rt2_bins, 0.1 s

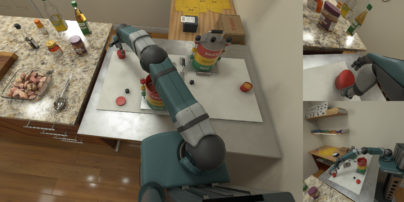R 779 325 74, 0 0 -100, 92 39 0, 69, tips 15 5 125, 24 89 125, 7 89 126. Base. Head -4 62. Camera 4 168 764, 46 -3 -88, -7 -100 0

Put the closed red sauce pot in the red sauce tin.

0 128 128 124 128 128 128 71 128 128 128 128 128 128 128 128 128 128 128 128 128 128
